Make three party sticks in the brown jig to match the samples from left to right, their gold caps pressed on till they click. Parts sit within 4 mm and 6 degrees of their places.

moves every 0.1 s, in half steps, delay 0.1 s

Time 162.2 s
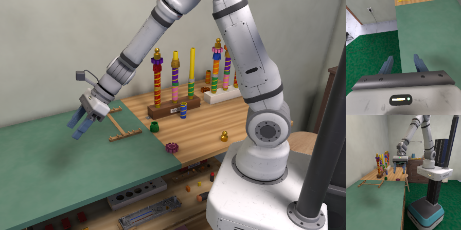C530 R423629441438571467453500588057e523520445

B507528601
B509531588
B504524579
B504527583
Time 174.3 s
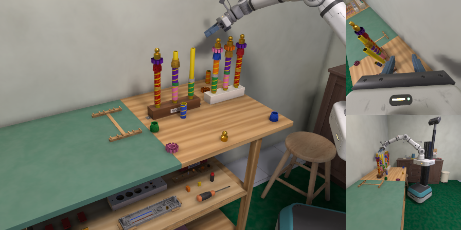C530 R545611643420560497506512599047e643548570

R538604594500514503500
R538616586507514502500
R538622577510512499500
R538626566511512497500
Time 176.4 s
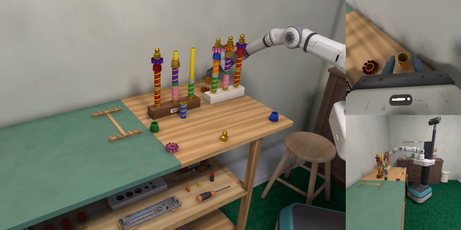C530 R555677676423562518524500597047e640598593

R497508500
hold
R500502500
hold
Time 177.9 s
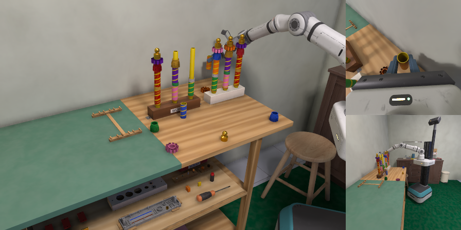C530 R554651671420559512518505598028e642583590

R481376446496496510500
R471378444498502510500
R460384441500510511500
R450392437503518511500
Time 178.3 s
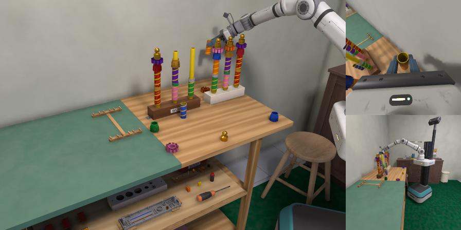C530 R549625661416553509516508598028e643564582

R446402430506528509500
R450410420506538506500
R463424407504544501500
R481436396501546499500
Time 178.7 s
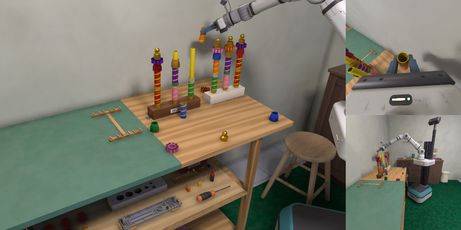C530 R539605646417548529536507593028e642544565

R501450385499544496500
R515460380499538493500
R521470374496532490500
R521478372494528491500
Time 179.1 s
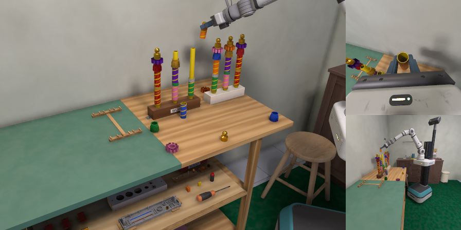C530 R539593619432551553564506577028e647525538

R514492367493526490500
R505506370495524489500
R493520384495522486500
R485530406496520487500
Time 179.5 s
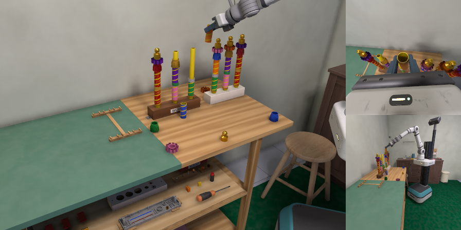C530 R541592596444557560575504566028e650520526

R478532449496512490500
R478526485497506494500
R486514505
hold
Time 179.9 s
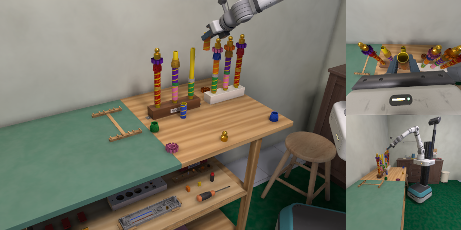C530 R537597587453562563580501559028e645522522

R499502501
hold
R499502501
hold
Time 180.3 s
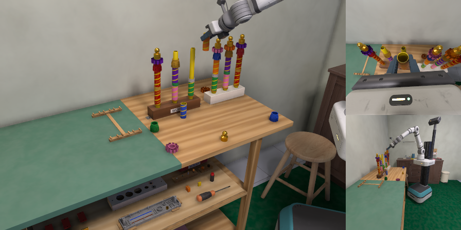C530 R537598587453562563580501560028e644523522

hold
hold
R494504508
R487504518
R472506538
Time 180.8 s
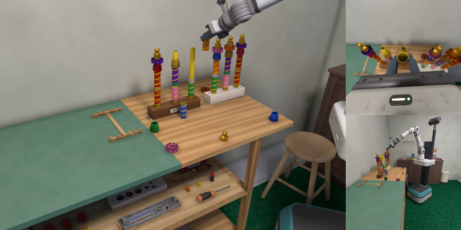C530 R536597588453561563580501560028e643523522

R459506553
R454508561
R455508560
R467506546
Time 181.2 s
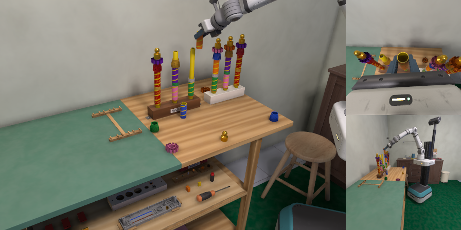C530 R529598597453562563580501560028e636528528

R478504529
R490506513
R497510503
R500518500
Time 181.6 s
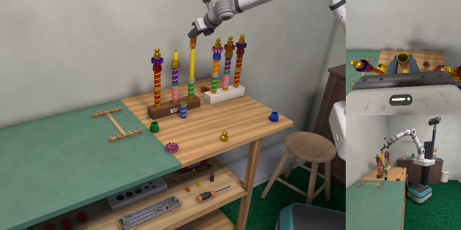C530 R524599604453561563580501560028e631532531

R501520499
R501514499
hold
hold
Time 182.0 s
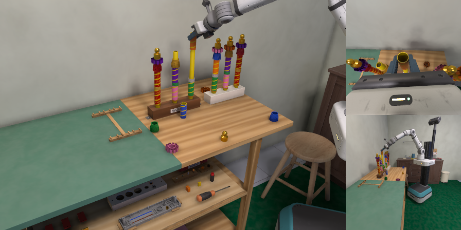C530 R524602604453561563580501560028e631533532

R500518500
R500538500
R500564500
R500580500
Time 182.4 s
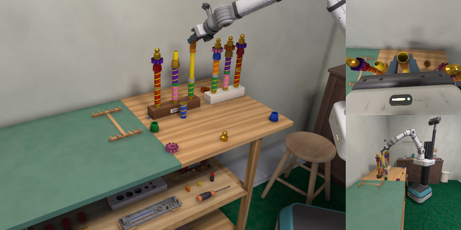C530 R524607604453561563580501560028e630534532

R501590499
R501588501
R501588499
R500586500
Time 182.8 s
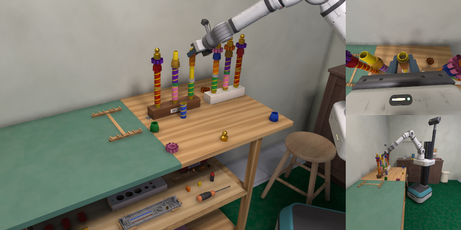C530 R524624604453561563580501560028e624539535

R500572500
R501554501
R503530500
R501516499501500499519
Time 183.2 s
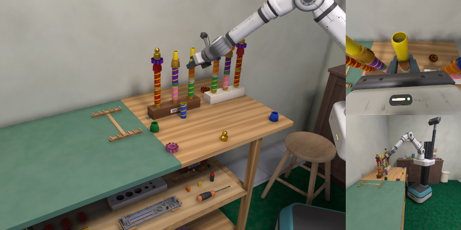C530 R524637604453562563580501560028e619545537

hold
R500504500500500500500
hold
hold
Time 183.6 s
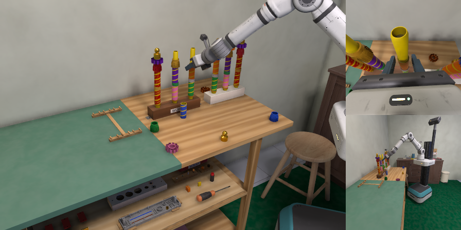C530 R524638604453561563580500560047e618546537

hold
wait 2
R509496489
R520492478500498500500
R544488463499488493500
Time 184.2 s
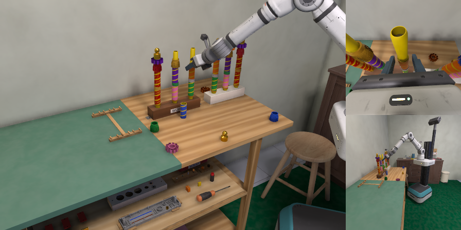C530 R525638603453561563580500560047e619546537

R566490456495474486510
R586498456490458479500
R593510463488450476500
R577514476490458481500
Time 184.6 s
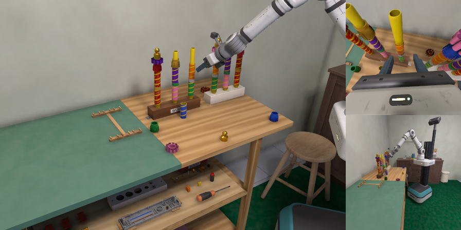C530 R538636594448569550566495575057e629536534

R551514487493470487500
R537514489496478490500
R538516491494480491500
R540514492496480493500
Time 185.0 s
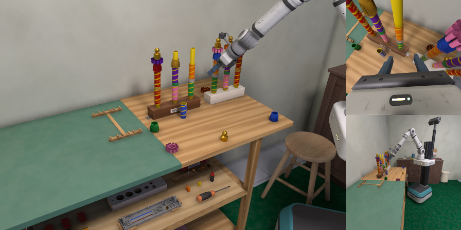C530 R549638591445576536548493588057e637530536

R540512492497480494500
R558520488494470491500
R592528483492452489500
R622534479490438490500
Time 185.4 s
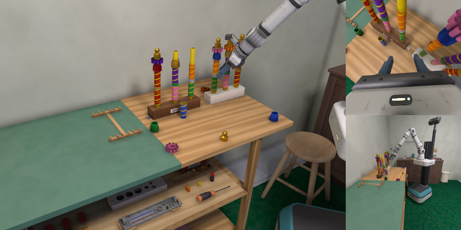C530 R559641589445580522530494595057e642528538

R633538477490434493500
R631542474490432496500
R628548471492432494500
R625556471494432494500
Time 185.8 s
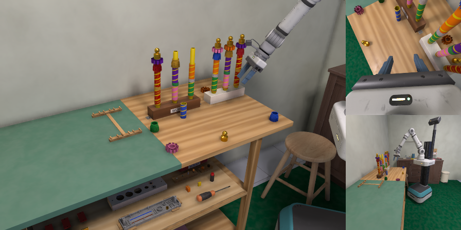C530 R585648584445583492484500599057e653526545

R621562472497432497500
R616568471496432501500
R614570471496432504500
R604570466496436507500
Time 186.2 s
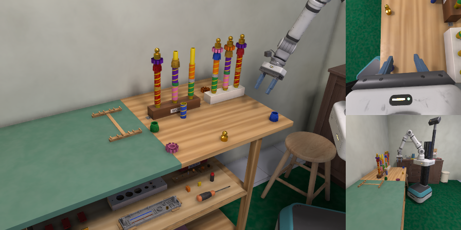C530 R609660578455583466441502581057e657530557

R587570463494446508500
R560562467494462506500
R530548476497478503500
R510530487
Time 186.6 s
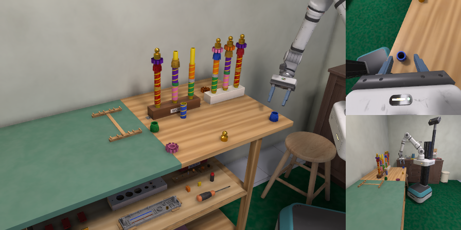C530 R624672572465579449418500557057e659539570

hold
hold
hold
hold
R494524494
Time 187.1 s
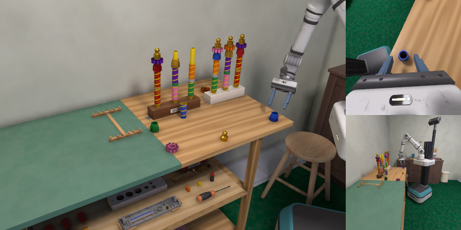C530 R625675571466579449417500555057e658542572

R490544487
R488554481
R489548483
R493538487
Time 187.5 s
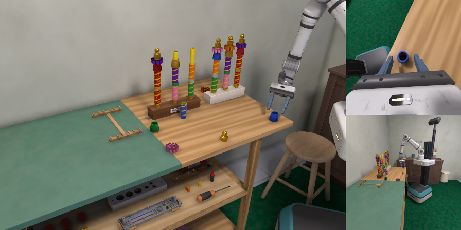C530 R623681569466579449417500555057e654546575

R494528491500500500473
R497516494
R500510497
R500504500
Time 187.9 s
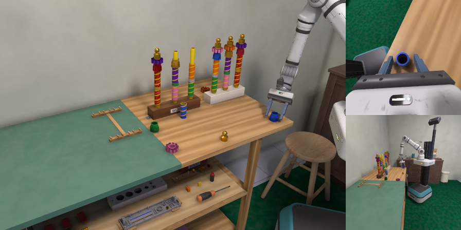C530 R622687566466579449417500555057e651551578

hold
hold
hold
hold
hold
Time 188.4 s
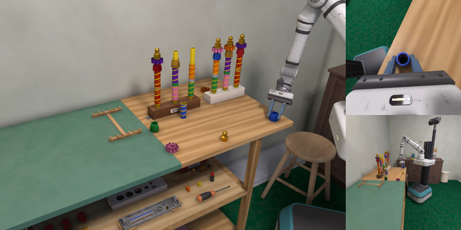C530 R622687566466579449417500555037e651551578

R500488500500500500490
R499472501
R487444507500502497500
R471424514500506494500
R446410522500514489500
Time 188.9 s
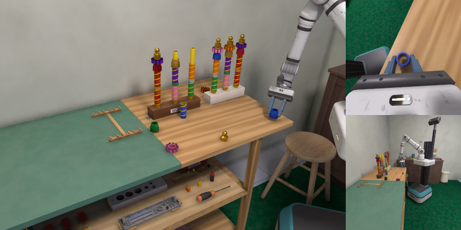C530 R621681567466579449417501556037e652546574

R425408528502522484500
R412408532507528482500
R409410535513534482500
R406412538520538486500
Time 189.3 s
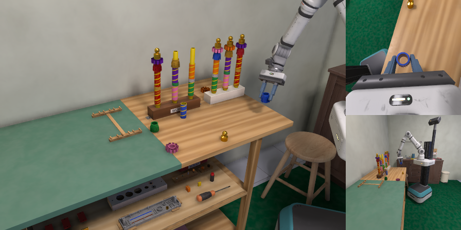C530 R607662573468584456426507567037e652534560

R406412541524542491500
R405410542523544495500
R405410539517544500500
R402410539511546506500
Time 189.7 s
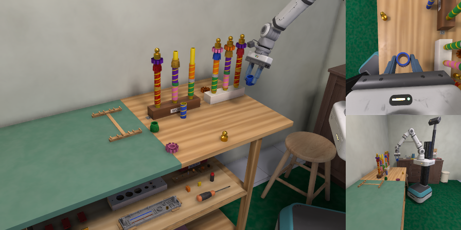C530 R588644581466591478448501585037e653526545

R400412541507548510500
R397414541504548516500
R396418542501550518500
R395420541498550521500
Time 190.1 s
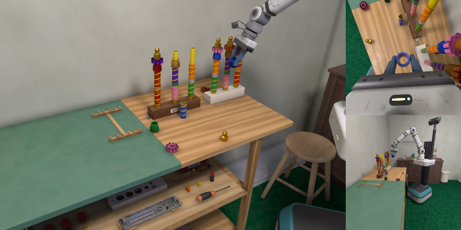C530 R568625589457590496478494597037e652523539

R392424538494550523500
R396436534493544524500
R406452530493536521500
R432476519495522515500
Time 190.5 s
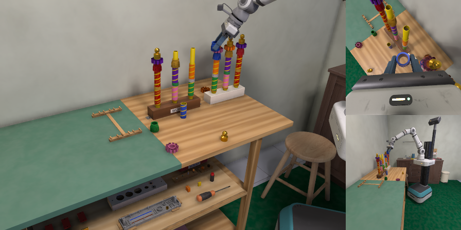C530 R546609597445583510513496599037e647526539

R457494511497512508500
R480504505499504504500
hold
hold
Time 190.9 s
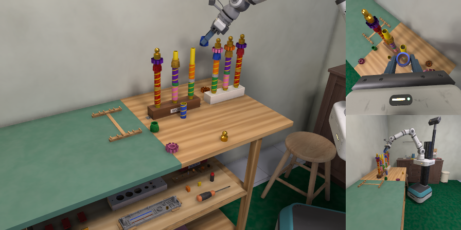C530 R536606600440579515524500597037e642529540

hold
hold
hold
R489504503
R476504504
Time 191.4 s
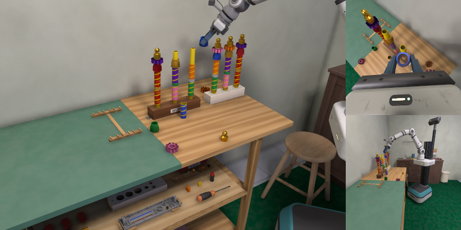C530 R536606600440579514523500597037e642529540

R459508509
R450510512
R455508511
R466506508
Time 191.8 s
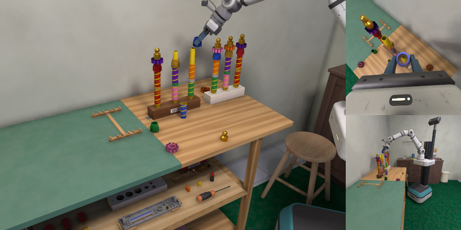C530 R527608602440579514523500597037e636533543

R483508503
R494512500
R500518500
R501518501
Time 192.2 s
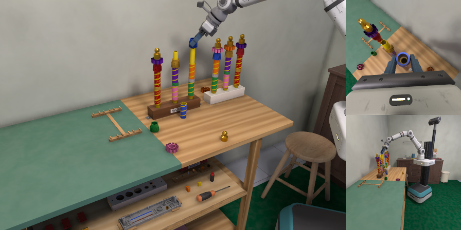C530 R524609603440579514523500597037e633537544

R501514501
hold
hold
hold
R500516500
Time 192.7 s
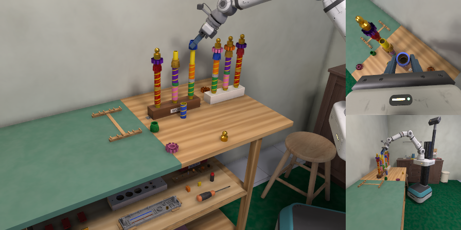C530 R524611603440579514523500597037e632537544

R500536500
R500560500
R500572500
R501568499
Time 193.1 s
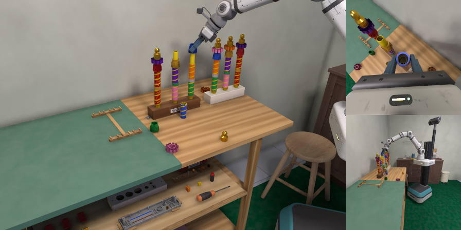C530 R524617603440579514523500597037e631539545

R500550500
R501530499
R500516500500500500520
R500506500
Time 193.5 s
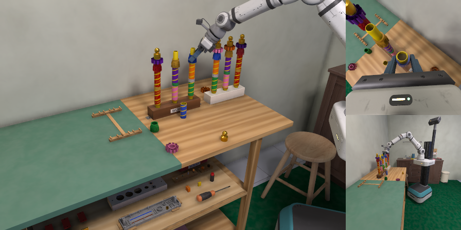C530 R524628603440579514523500597037e628542547

hold
hold
hold
hold
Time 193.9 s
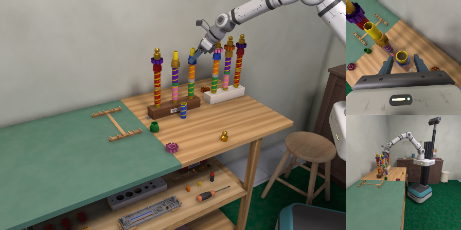C530 R524629603440579514523500597057e628542547

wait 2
R514496497
R528492489
R547496463490506498500
R553510434479508495509
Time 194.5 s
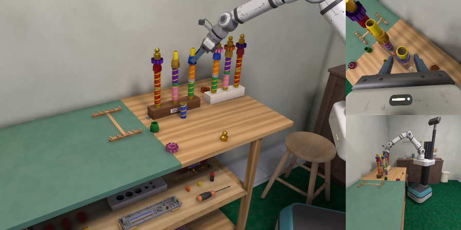C530 R528627601440579514523500597057e630540546

R534534400473504490500
R505554378475494485500
R474566369482478481500
R460568372493462481500
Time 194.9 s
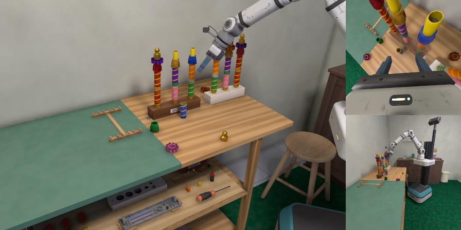C530 R532635580446584500524515596066e632536541

R453568376502452482500
R451566378506448483500
R450566379507448485500
R453566379509450486500
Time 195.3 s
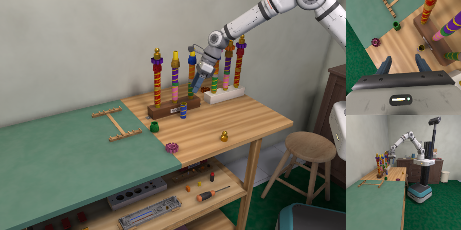C530 R522648555460591486493512599066e620544535

R451566380510452487500
R450566382511452492500
R450570385513456493500
R452572390513460496500
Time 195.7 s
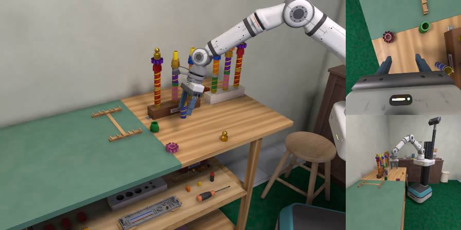C530 R512661531474595482461507592066e607557526

R456572403513466499500
R465570423510474502500
R475556451506484500500
R488540476
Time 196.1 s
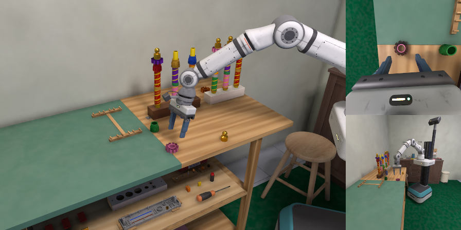C530 R504675513479597485442500581066e597572515

R494520491
R499508499500500503500
hold
hold
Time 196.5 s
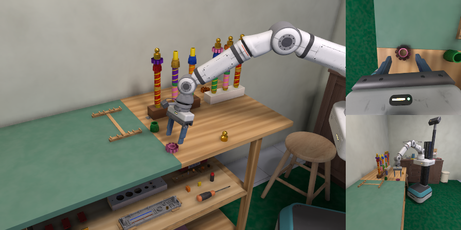C530 R502679511479597485441499580066e595577513

hold
R496518496
R492536494
R489546491
R489542491
